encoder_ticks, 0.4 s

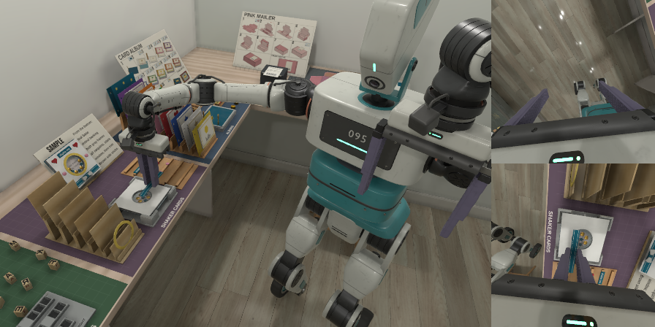R joints 74 66 -59 85 -98 106 -7, 472 -457 927, 0 -1 -100, 39 -92 0, 15. L joints 156 27 -125 80 -36 104 -139, 399 187 1218, 0 0 -100, 0 -100 0, 128. Torso joints 310. Base. Camera 874 231 1603, -61 -49 -62, -65 75 4
2891,2797,1381,3015,928,3258,1972,15,3823,2355,625,2960,1637,3232,471,128,310,0,0,2048

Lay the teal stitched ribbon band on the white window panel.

2874,2755,1350,3034,922,3217,2033,12,3823,2357,624,2963,1637,3230,472,128,311,0,0,2048
